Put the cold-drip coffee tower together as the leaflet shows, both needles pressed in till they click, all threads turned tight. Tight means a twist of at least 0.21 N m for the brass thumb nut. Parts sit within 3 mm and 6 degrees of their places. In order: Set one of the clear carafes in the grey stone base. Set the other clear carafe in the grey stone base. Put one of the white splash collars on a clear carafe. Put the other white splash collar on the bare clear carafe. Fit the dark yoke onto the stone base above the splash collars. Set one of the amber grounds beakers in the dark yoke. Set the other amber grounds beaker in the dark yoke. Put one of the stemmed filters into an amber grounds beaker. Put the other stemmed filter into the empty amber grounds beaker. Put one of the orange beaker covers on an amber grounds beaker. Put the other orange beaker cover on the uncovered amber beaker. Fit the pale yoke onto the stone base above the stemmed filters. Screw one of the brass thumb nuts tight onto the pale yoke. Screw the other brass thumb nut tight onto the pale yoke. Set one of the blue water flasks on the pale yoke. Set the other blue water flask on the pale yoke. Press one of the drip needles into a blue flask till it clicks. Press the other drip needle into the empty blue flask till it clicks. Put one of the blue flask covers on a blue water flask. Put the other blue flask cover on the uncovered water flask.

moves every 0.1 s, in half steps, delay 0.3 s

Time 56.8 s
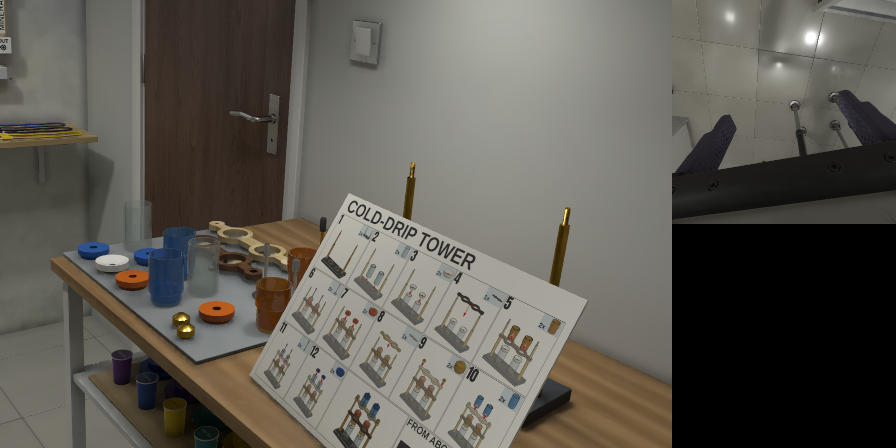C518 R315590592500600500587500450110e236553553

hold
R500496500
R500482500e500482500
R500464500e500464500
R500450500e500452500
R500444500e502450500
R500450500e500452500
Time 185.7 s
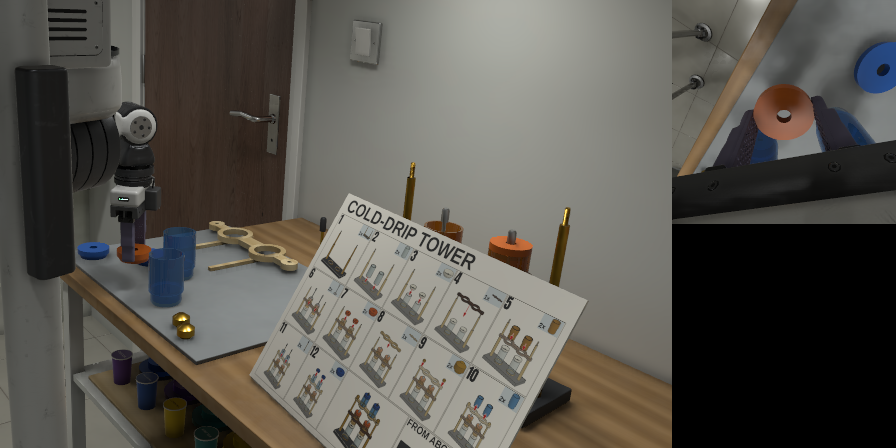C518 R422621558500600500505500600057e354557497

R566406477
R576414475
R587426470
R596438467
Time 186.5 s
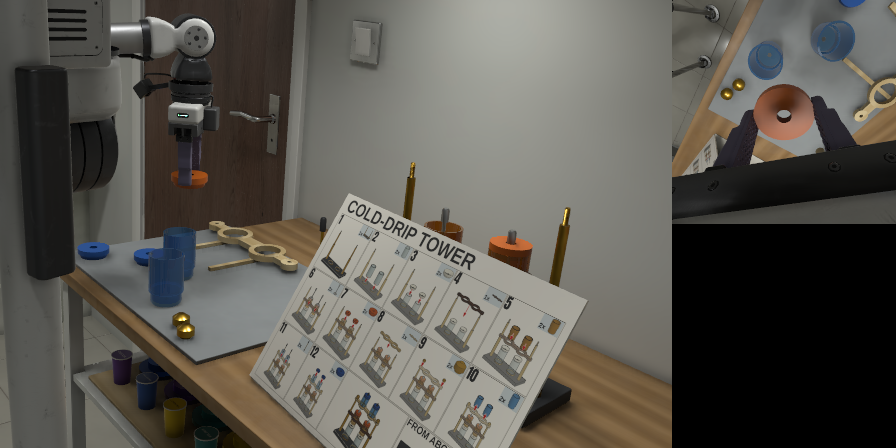C518 R449584548500600500505500600057e365535509

R610468464
R610468464
R610468464
R608468463
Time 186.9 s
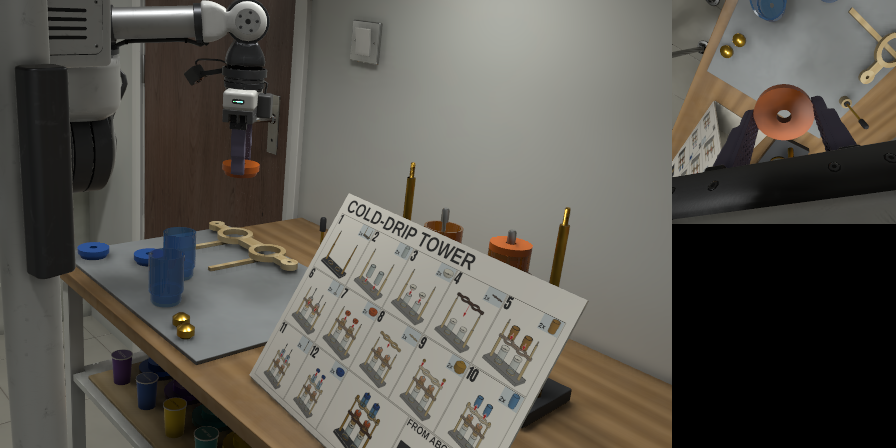C518 R471576540500600500505500600057e381529519

R608468463
R608468463
R610468464
R610468464
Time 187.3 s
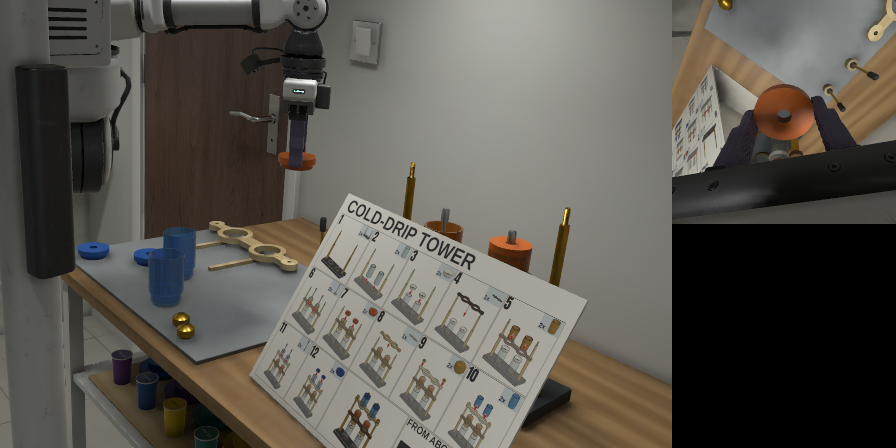C518 R494570532500600500505500600057e401523527

R608468463
R608470463
R610480464
R606492465
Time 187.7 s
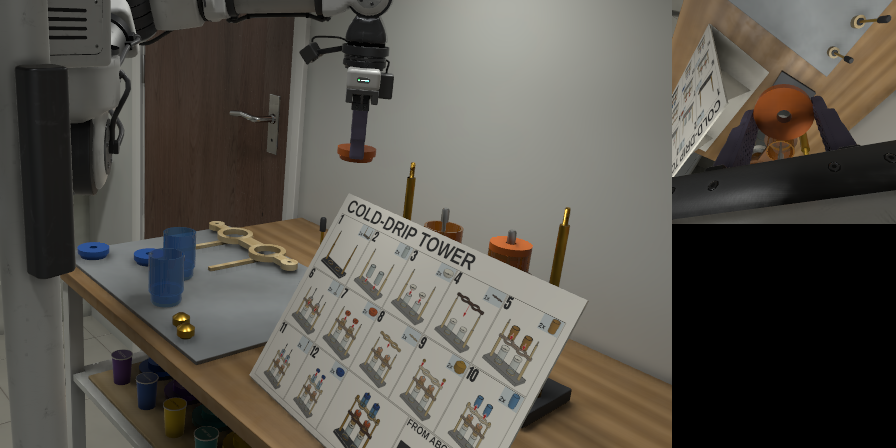C518 R517563524500600500505500600057e424517529

R589508471
R568524478
R549548485500500500500
R536564491
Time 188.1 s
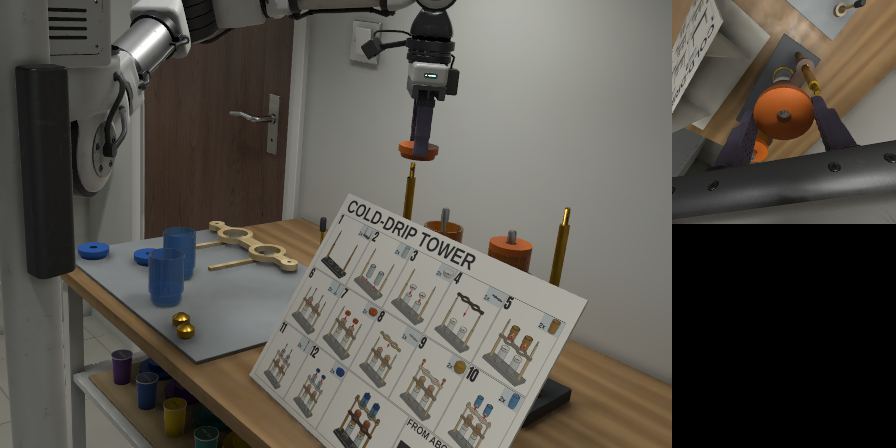C518 R539560517500600500505500600057e446515526

R519564495
R506548499
R500524500
R500508500
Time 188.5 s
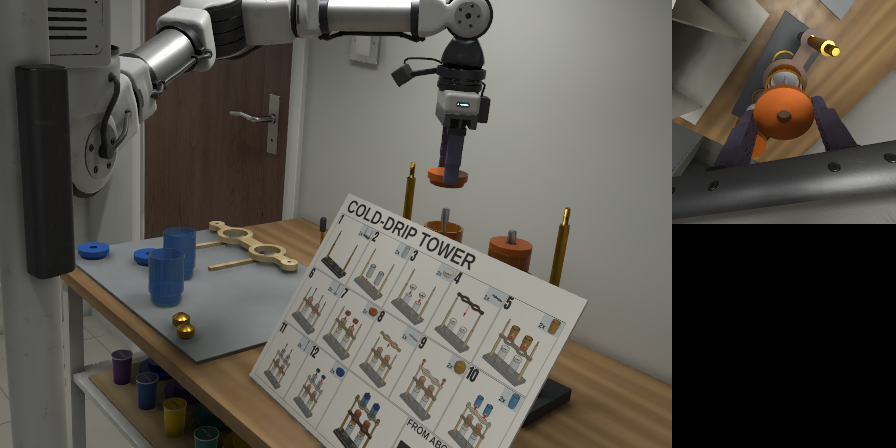C518 R548570513499600500505500600057e458519524

hold
hold
R500506502
R502514502
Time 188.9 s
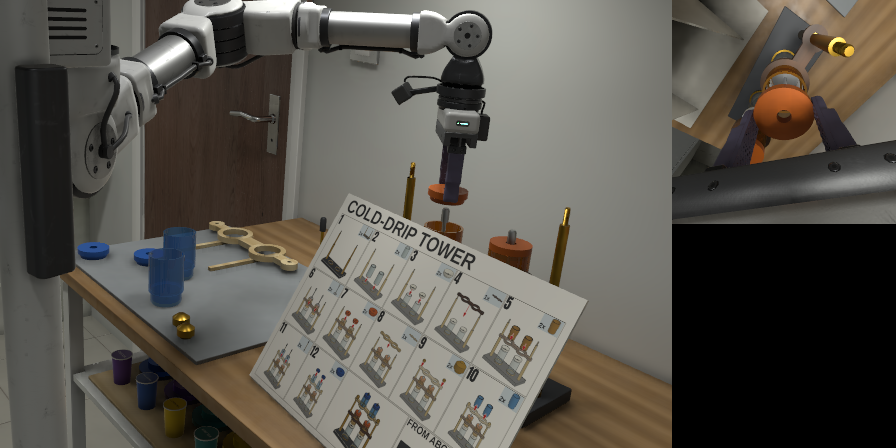C518 R549575513500600500505500600057e458522525

R502520502
R500520500
R500526500
R500532500
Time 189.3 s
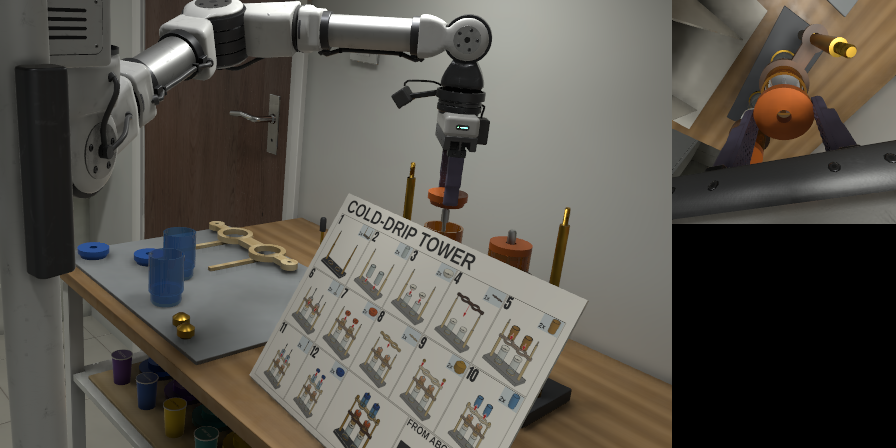C518 R549577514500600500505500600057e458522525

R500534500
R500530500
R500524500
R500518500
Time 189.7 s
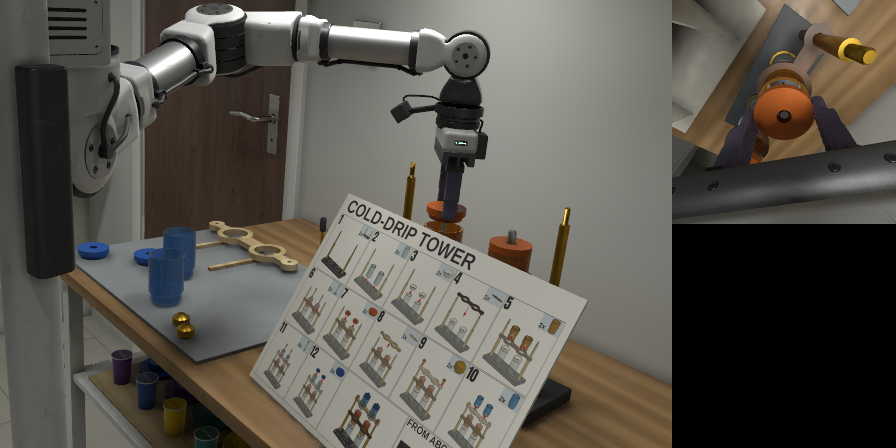C518 R549583513500600500505500600057e459525526

hold
hold
R500504500500500500518
hold
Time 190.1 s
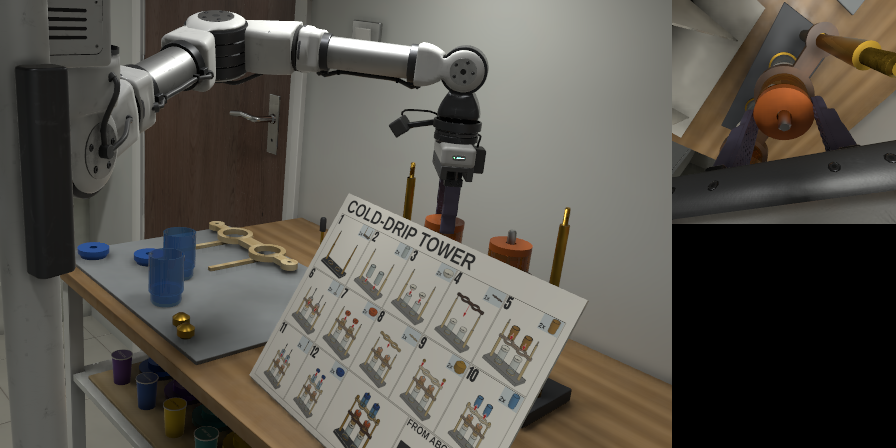C518 R549587513500600500505500600057e459527527

hold
hold
R500496500
R500482500
R500462502500498500500
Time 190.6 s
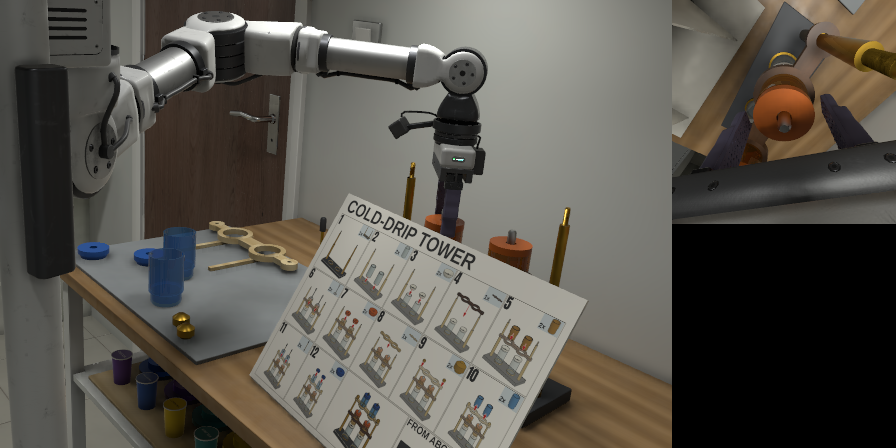C518 R549588513500600500505500600075e458528527

R499434506500490500500
R496416516500480500500
R493424533500470500500
R490446555500464500475
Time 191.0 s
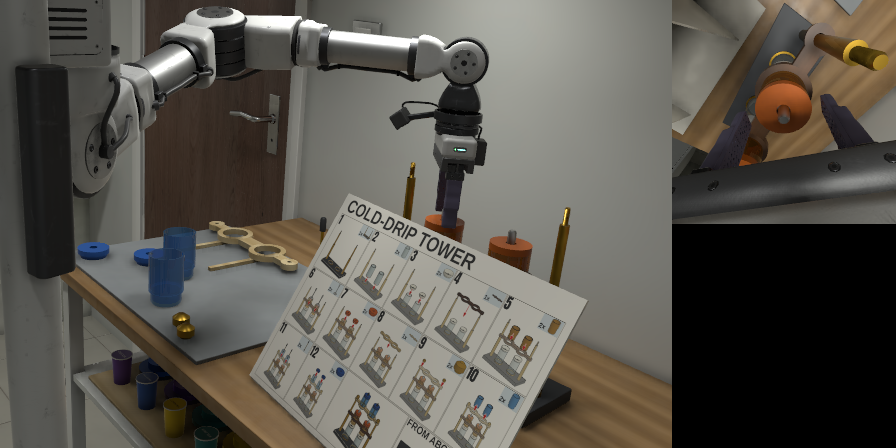C518 R549582514500600500504500600075e458526526

R484480579500458500500
R480510596500454500500
R477530604500452500500
R474538605500452500500
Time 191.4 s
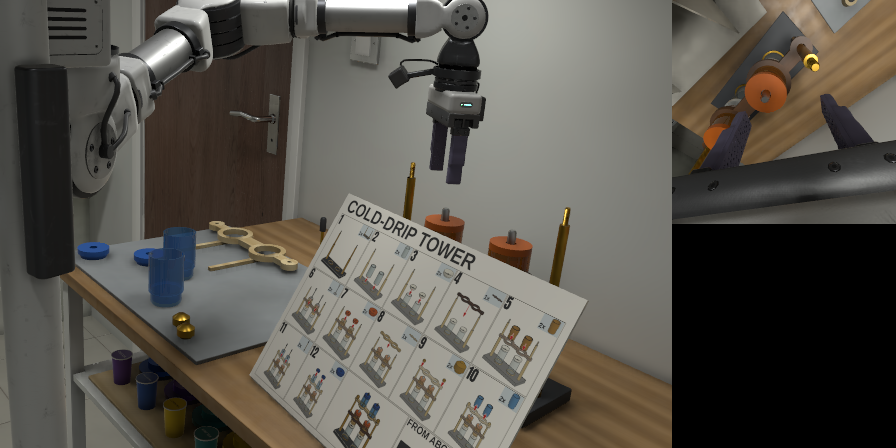C518 R547568522500600500482500598075e457519524

R471542605500452500500
R465542602500450500500
R459544599502446500500
R453544598502444500500
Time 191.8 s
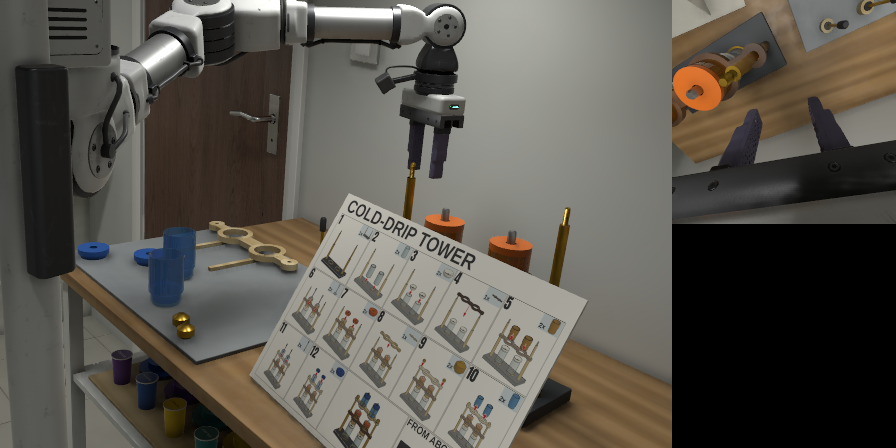C518 R543574543500600500450500586050e453522527

R450542594500444500500
R444544591500442500500
R439544586500442500500
R433544583502442500500
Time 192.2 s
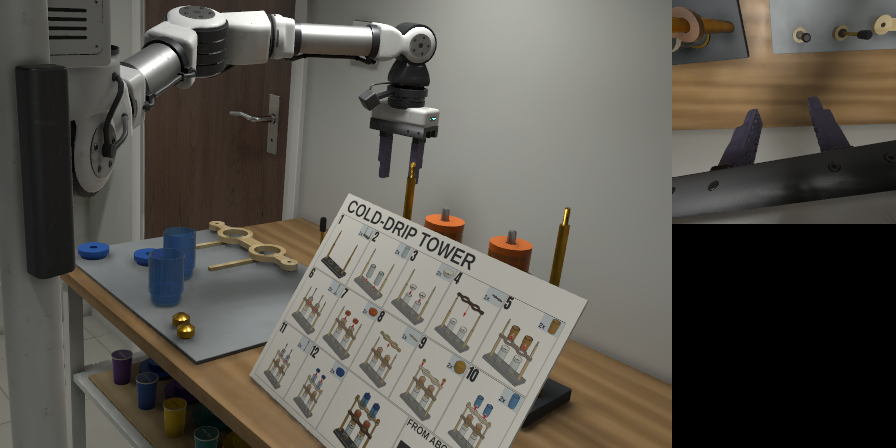C518 R534584564500600500421500561050e450527529

R428542580502442500500
R424544576500442500500
R421544571500444500500
R417544567500448500500
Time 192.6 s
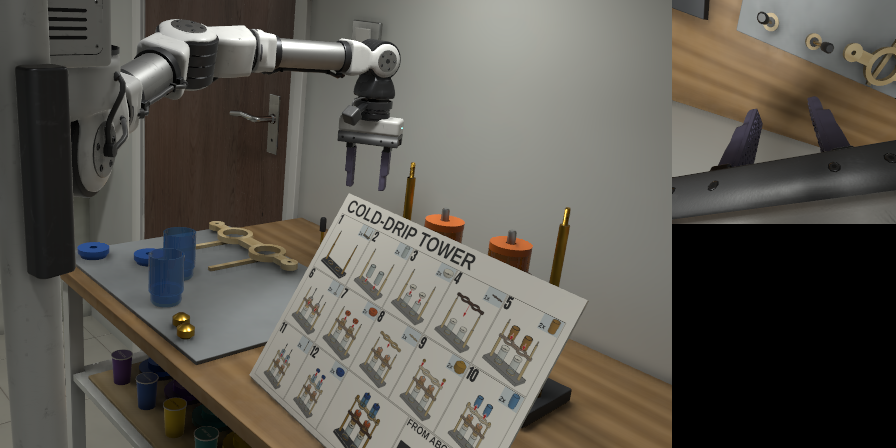C518 R521593582500600500403500523050e446532531

R412542562502450500500
R409542557502454500500
R405542553500456500500
R404540549500460500500
